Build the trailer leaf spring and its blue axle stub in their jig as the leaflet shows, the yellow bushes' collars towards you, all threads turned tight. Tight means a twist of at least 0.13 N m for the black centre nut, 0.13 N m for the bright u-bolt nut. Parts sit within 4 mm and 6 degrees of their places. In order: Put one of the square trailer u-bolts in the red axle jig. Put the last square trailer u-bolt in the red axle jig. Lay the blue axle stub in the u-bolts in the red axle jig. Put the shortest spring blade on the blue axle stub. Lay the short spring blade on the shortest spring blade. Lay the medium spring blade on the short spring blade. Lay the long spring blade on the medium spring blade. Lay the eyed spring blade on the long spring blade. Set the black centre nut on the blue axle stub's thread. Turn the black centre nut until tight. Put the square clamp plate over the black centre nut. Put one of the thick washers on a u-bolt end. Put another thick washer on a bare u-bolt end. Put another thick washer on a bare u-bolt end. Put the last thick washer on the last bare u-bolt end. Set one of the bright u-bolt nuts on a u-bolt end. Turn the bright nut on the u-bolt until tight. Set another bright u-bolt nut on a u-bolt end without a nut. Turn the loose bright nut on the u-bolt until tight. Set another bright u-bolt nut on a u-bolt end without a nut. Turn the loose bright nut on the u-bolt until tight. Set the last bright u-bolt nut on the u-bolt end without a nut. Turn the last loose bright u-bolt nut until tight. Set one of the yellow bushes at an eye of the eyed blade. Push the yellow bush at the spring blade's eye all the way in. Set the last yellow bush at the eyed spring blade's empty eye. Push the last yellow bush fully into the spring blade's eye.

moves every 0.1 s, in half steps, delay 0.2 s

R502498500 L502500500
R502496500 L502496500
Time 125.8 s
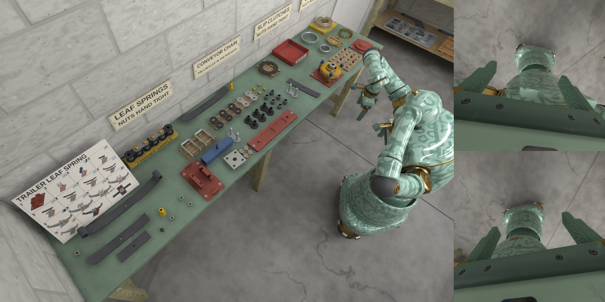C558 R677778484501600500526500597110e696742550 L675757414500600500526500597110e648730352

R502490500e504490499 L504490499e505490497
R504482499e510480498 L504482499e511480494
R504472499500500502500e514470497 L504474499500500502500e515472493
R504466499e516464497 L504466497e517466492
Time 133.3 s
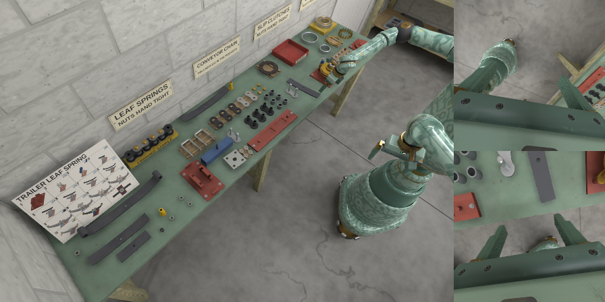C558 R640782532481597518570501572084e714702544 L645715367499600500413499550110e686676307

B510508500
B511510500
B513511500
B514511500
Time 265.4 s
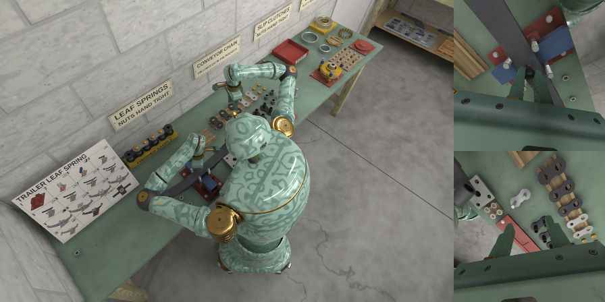C558 R508762475499600499464501593055e574728497 L470787400501600501501501400016e425750344

L500500500
L500504500
L500508500
L500510500
L500510500
L500510500
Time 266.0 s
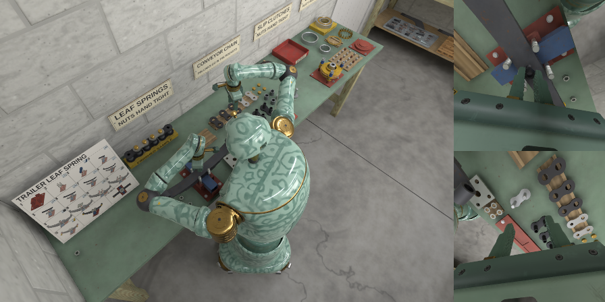C558 R508762475499600499464501593055e574728497 L470789400501600501501501400016e425751343

L500510500
L500510500
L500510500
L502510500
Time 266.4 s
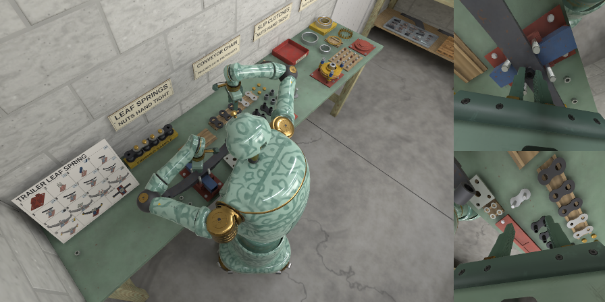C558 R508762475499600499464501593055e574728497 L470791401501600501501501400016e426752343

L502508500
L502508500
L502508500
L500500500
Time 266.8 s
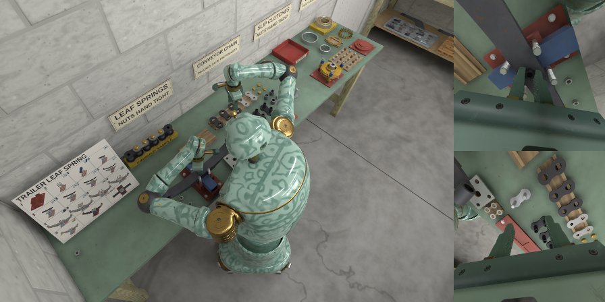C558 R508762475499600499464501593055e574728497 L470793401501600501502501400016e426753343

hold
hold
hold
hold
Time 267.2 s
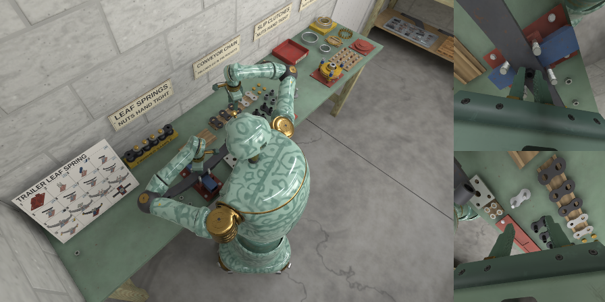C558 R508762475499600499464501593055e574728497 L470793401501600501501501400016e426753343

hold
L502500500498546500500
L502500500498594500500
L502500500500614500500
L502500500500616500500
L502500500500616500500
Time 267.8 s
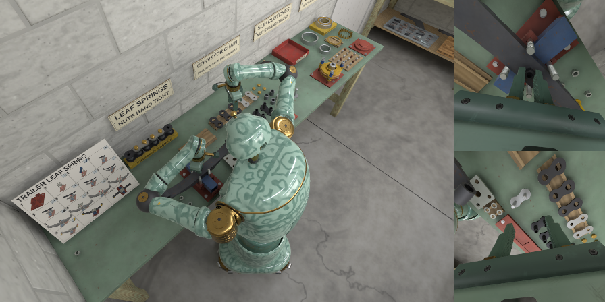C558 R508762475499600499464501593055e574728497 L470793401501600501460501408016e425747343

L502500500500616500500e498468500
L502500500500616500500
L502500500500616500500
L502500500500616500500
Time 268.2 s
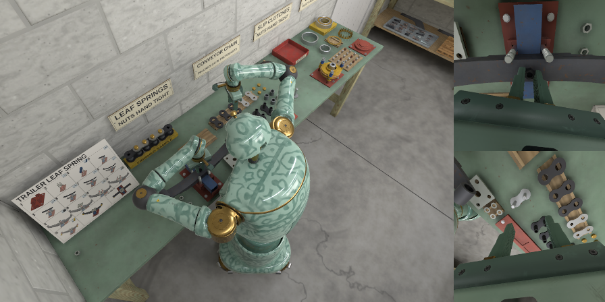C558 R508762475499600499464501593055e574728497 L470793401500600501405501468016e424740343

L502500500500616500500
L502500500500616500500
L502500500500616500500e502476502
L502500500500616500500
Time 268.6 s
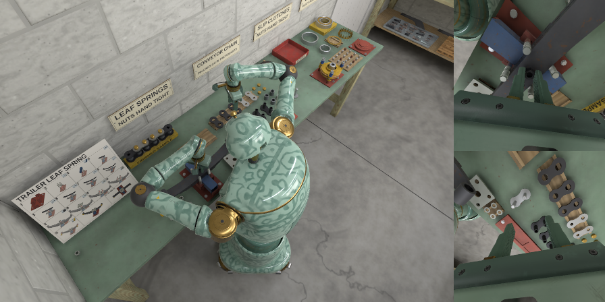C558 R508762475499600499464501593055e574728497 L470793401500600501413500549016e424732343

L502500500500616500500
L502500500500616500500
L502500500498616500500
L502500500498616500500
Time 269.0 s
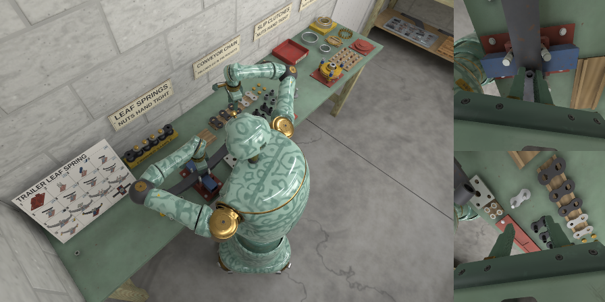C558 R508762475499600499464501593055e574728497 L471793400500600501478499598016e425727343

L502500500500616500500
L502500500500616498500
L500500500500608498500
L502500500500570500500
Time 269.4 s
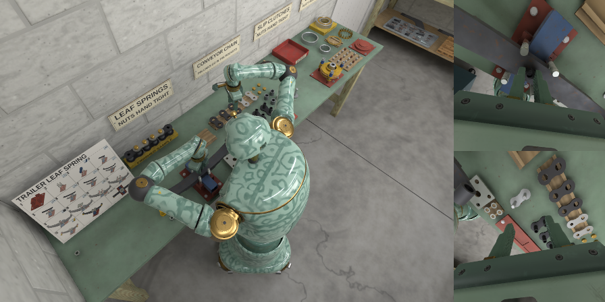C558 R508762475499600499464501593055e574728497 L471793400500600500558500582016e427721344

L502500500500520500511
L500500500500456500500e496516499
L500498500500406500500
L500498500500382500500
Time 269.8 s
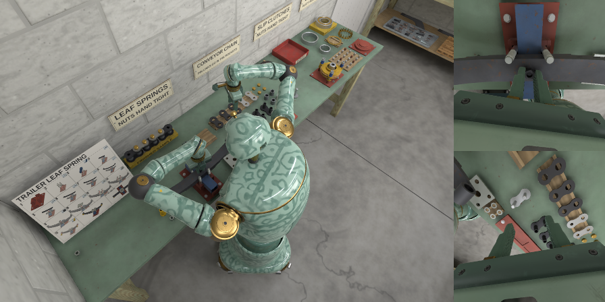C558 R508762475499600499464501593055e574728497 L471793400500600500583500555027e427721344

L500500500500378500500
L500500500500378502500
L502500498500380502500
L502498500500380500500e493532495
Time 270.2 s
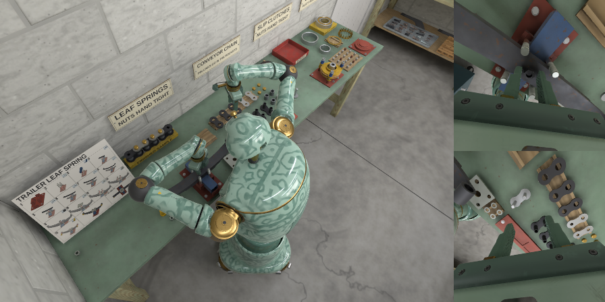C558 R508762475499600499464501593055e574728497 L471793401501600500515500599027e426726343

L500500500500378500500
L500500500500378500500
L502500500500380502500
L502500498500380502500
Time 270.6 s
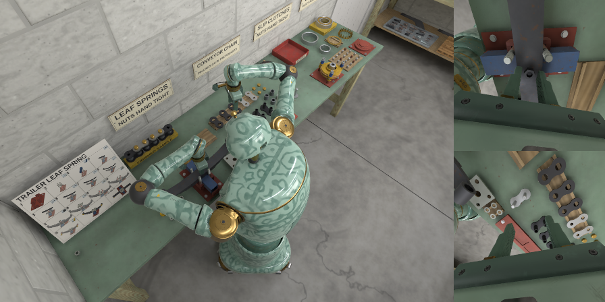C558 R508762475499600499464501593055e574728497 L470793401501600500434500575027e425732343

L500498498500380502500e498538498
L500498500500378500500
L500500500500378500500
L502500500500380500500
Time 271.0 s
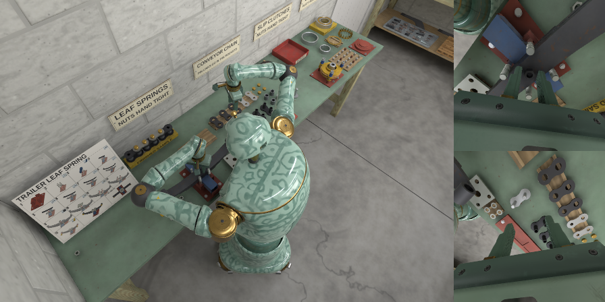C558 R508762475499600499464501593055e574728497 L470793400500600500400500498027e424739343

L502500500500380502500
L502500500500380502500
L500500500500380500500
L500500498500380500500e507542503
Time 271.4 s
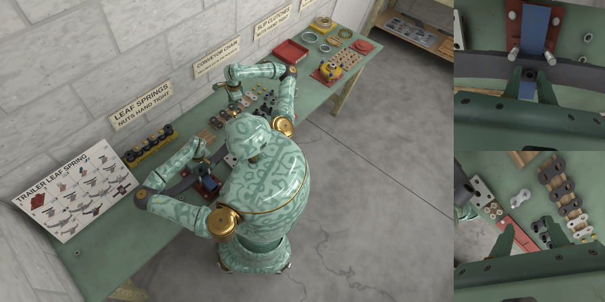C558 R508762475499600499464501593055e574728497 L471793401501600501437501422027e425746343

L500500498500378500500
L502500500500378502500e507522505
L502498500500380502500e503504504
L500498500500380500500e500496502
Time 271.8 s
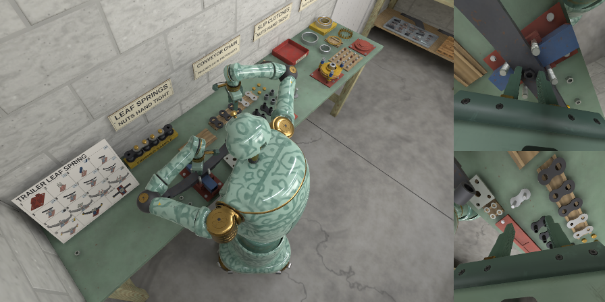C558 R508762475499600499464501593055e574728497 L470793401501600501520501402027e426754343

L500500500500388500500
L500500500500428500500
L502500500500472500500
hold
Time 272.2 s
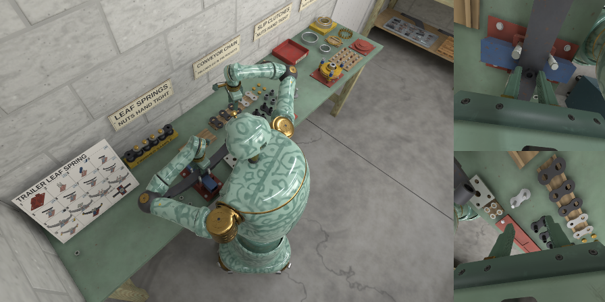C558 R508762475499600499464501593055e574728497 L470793401501600501585500447027e426755344

hold
L500498498500548500473
L499498496500596498500
L499498496500620498500
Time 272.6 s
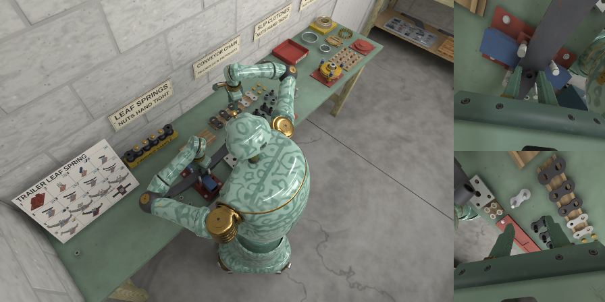C558 R508762475499600499464501593055e574728497 L470793401501600501586500449027e426754344

L500498498500622500500
L500498498500622500500
L500498498500622500500
L500498498500622500500
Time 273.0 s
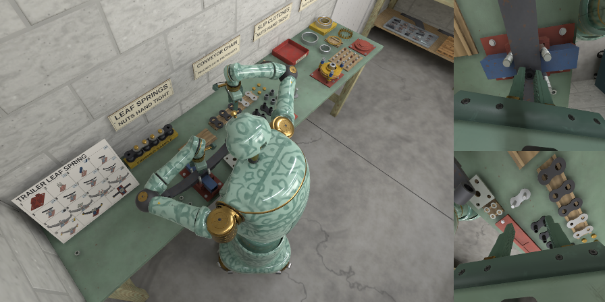C558 R508762475499600499464501593055e574728497 L470793401501600501519501402016e424746343

L500498498500622500500
L500498498500622500500
L500498498500620500500
L500498498500620500500
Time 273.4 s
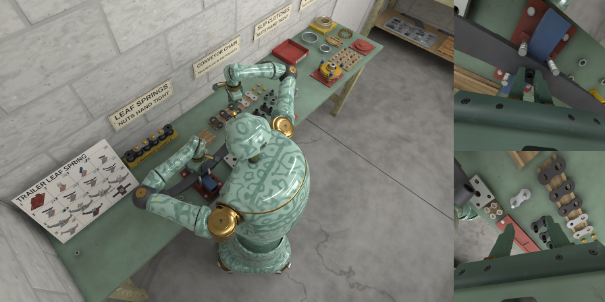C558 R508762475499600499464501593055e574728497 L470793400501600500437501423016e424738343

L500498498502622500500
L500498498502622500500e504474501
L500498498500620500500
L500498498500620500500
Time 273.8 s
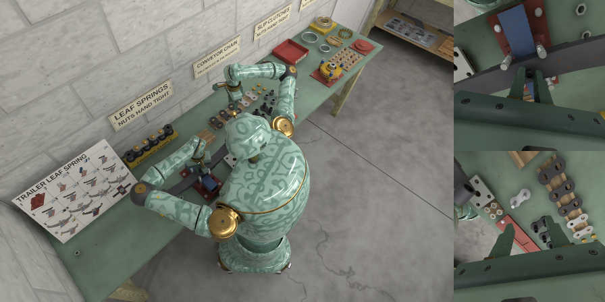C558 R508762475499600499464501593055e574728497 L470793400501600500400501499016e424731343

L502498498500622500500
L502498498500622500500
L502498498500622500500
L502498498500620500500
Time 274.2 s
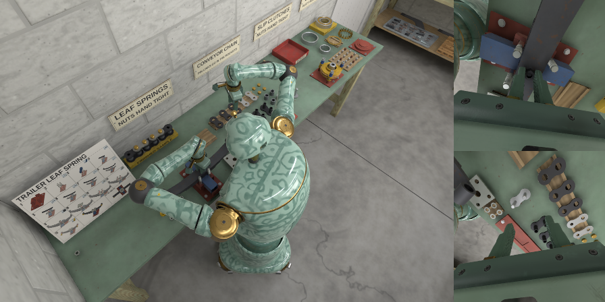C558 R508762475499600499464501593055e574728497 L470794400500600500435500576016e426725343

L502498498500620498500
L502498498500622498500
L502498498500622500500
L502498498500620500500
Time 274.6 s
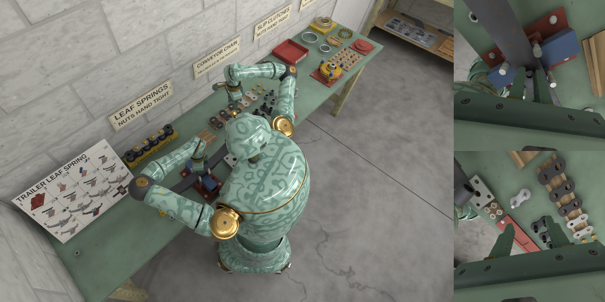C558 R508762475499600499464501593055e574728497 L470794400501600500516500599016e427720344

L502498498500612500500
L502498498500574500500
L502498498500522500511
L502498498500456500500
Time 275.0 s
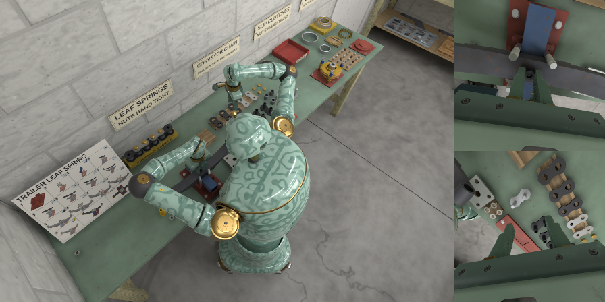C558 R508762475499600499464501593055e574728497 L470794400500600500583499556016e428716344

L500498498500406500500
L500500498500384500500e491526496
L500500500500380500500
L500500500500378500500
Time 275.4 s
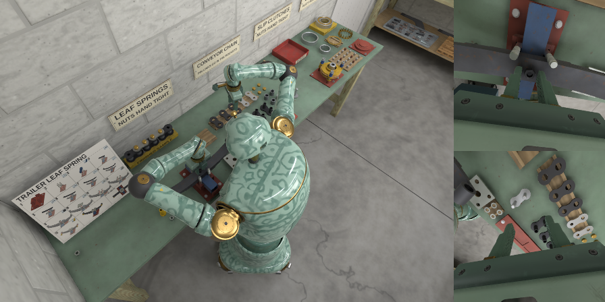C558 R508762475499600499464501593055e574728497 L470794400501600500556500583027e427719343

L500500500500378500500
L502498500500378500500
L502498500498380500500
L502500500498380500500
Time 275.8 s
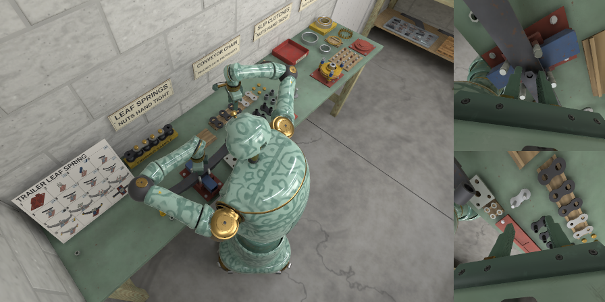C558 R508762475499600499464501593055e574728497 L470794400501600500472500596027e426724343

L502500498500380502500
L500500498500378502500
L500500500500378500500
L500500500500378500500e496538499
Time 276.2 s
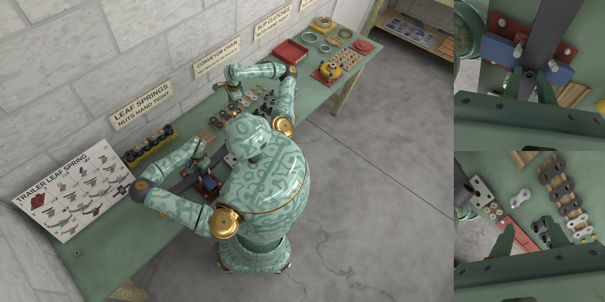C558 R508762475499600499464501593055e574728497 L470793400500600500409500541027e425729343

L500498500500380502500
L502498498500380502500
L502500500500380500500
L502500500500378500500
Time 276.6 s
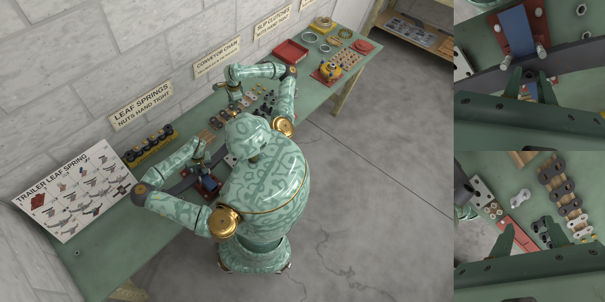C558 R508762475499600499464501593055e574728497 L470793400501600501410501456027e424736342

L500500500498378500500
L500500498498380500500
L500500500500380500500
L502500500500380502500e504544499
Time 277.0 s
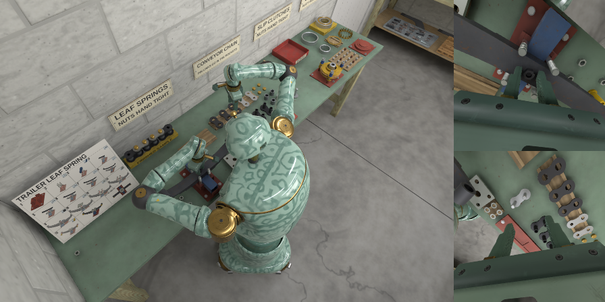C558 R508762475499600499464501593055e574728497 L470793400501600500476501403027e424743343

L502500500500380500500
L502500500500380500500
L500500498498386500500
L500498498498428500500
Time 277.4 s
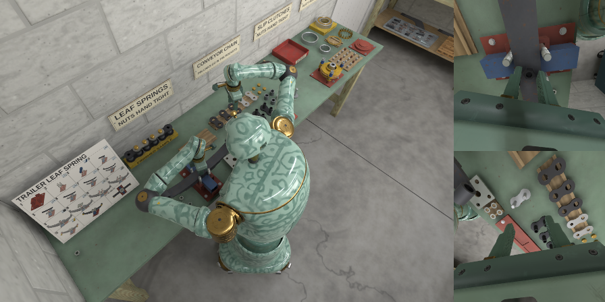C558 R508762475499600499464501593055e574728497 L470793400501600501559500419027e425752343

L502498500500472500500
hold
hold
L500500500500550502473
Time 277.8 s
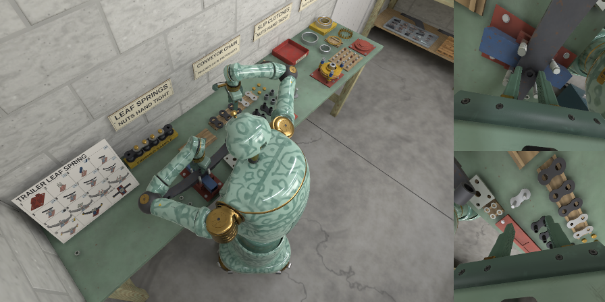C558 R508762475499600499464501593055e574728497 L470793400501600501588499452027e426755343

L500500500500600502500
L500500500500622500500
L502500500500620500500
L502500498500620500500
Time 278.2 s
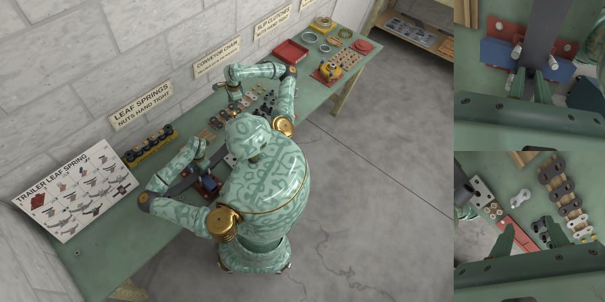C558 R508762475499600499464501593055e574728497 L470793401500600501558501418016e425749343

L502500498500622500500
L502500498500622500500e498468500
L502500498500620500500
L502500498500620500500
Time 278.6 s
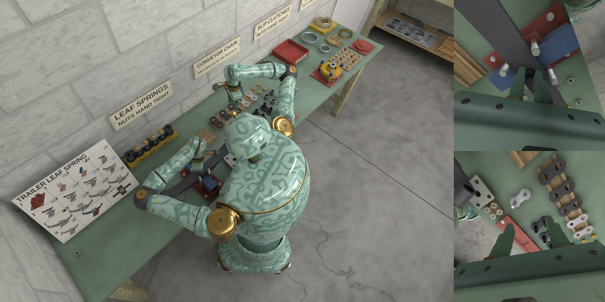C558 R508762475499600499464501593055e574728497 L470793401501600501475501403016e424741343

L502500498500620500500
L502500498500622500500
L500500498500622500500
L500500498500620500500
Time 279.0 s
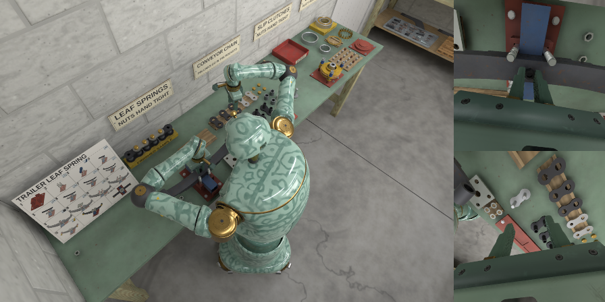C558 R508762475499600499464501593055e574728497 L470794401501600501410501457016e424734343

L500500498500620500500
L500500498500620500500
L502500498500622502500
L500500498500622502500
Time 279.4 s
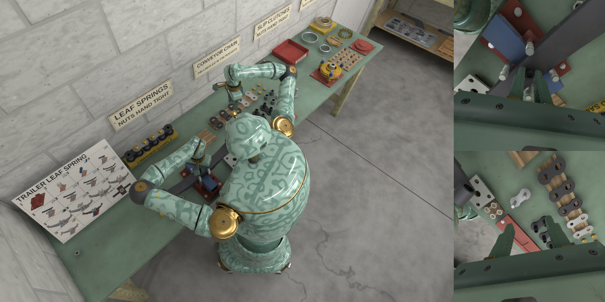C558 R508762475499600499464501593055e574728497 L470794401501600501409500541016e425727343

L500500498498622500500
L500500498498620500500
L500500498500620500500
L500500498500620500500
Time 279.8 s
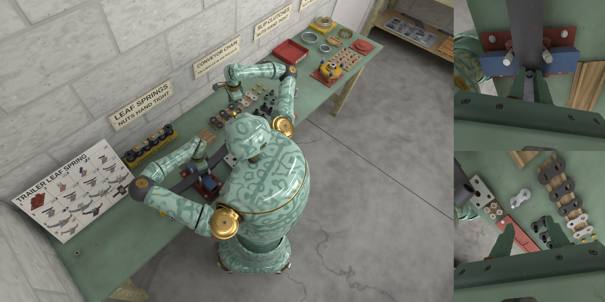C558 R508762475499600499464501593055e574728497 L471794400500600500474500596016e426721344

L500500498500622500500
L500500498500622500500
L500500498500614502500
L500500498500572502500
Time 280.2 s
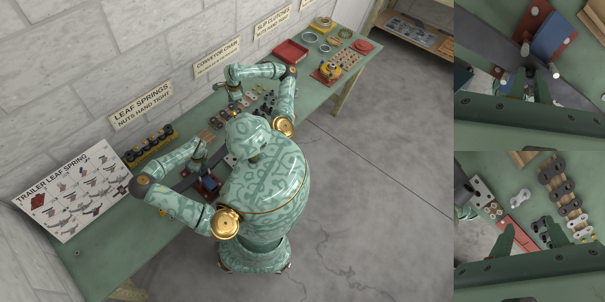C558 R508762475499600499464501593055e574728497 L471794400501600500557499582016e428717344

L500500498500520500511
L500500498500456500500e496514499
L500498500500408502500
L502498500500384502500
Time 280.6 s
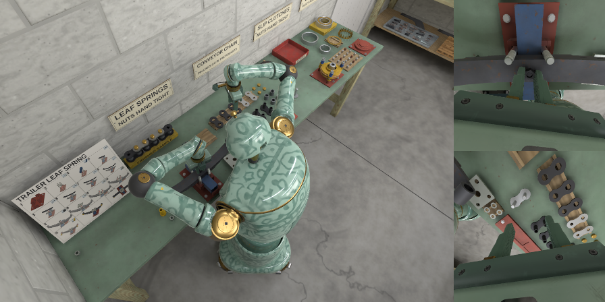C558 R508762475499600499464501593055e574728497 L470794400501600500583499555027e428717344

L502500500500378500500
L500500500500378500500
L500500500500378500500
L500498500500380500500
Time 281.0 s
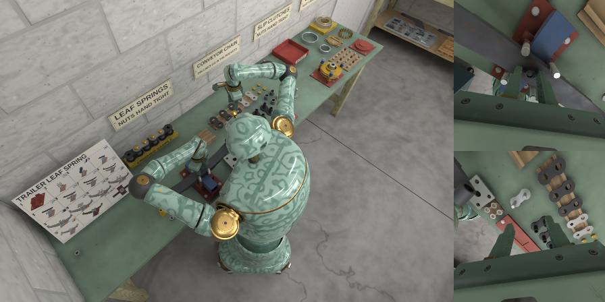C558 R508762475499600499464501593055e574728497 L471794400500600500516500599027e427721344

L502498500500380500500
L500500500500378502500
L500500500500378502500
L500500500502380500500e493534495
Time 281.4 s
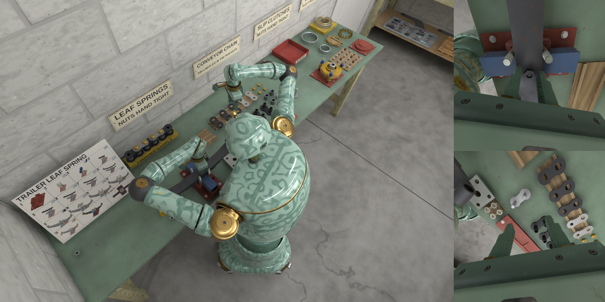C558 R508762475499600499464501593055e574728497 L471794400500600500435500576027e426726343

L502500498502380500500
L502500498500380500500
L500498500500378500500
L500498500500378500500
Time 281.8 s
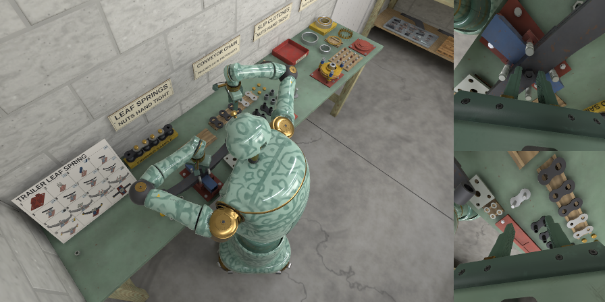C558 R508762475499600499464501593055e574728497 L470794400501600501400501499027e424732343

L502500498500380500500
L502500498500380502500e500540502
L500500500500378502500
L500500500500378500500
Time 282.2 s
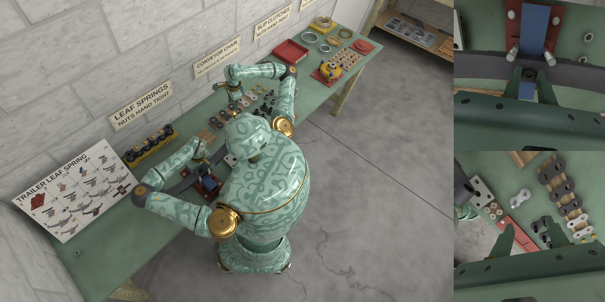C558 R508762475499600499464501593055e574728497 L470794400501600501437501423027e424739342

L500500500500380500500
L502500500500380500500
L502500500500380500500
L502500500500380500500
